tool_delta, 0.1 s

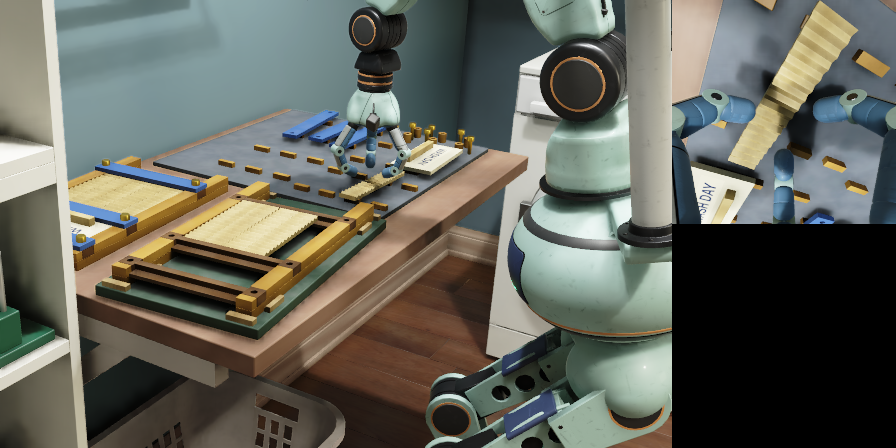R 80 507 1494, 0 100 0, -84 0 54, 51, tips 0 -33 135, 29 17 135, -29 17 135. Base. Camera 550, 2 38 93, 100 -4 0

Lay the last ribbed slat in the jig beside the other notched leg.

R498501505500499500499t500499500i501500500m500500499 B500500500
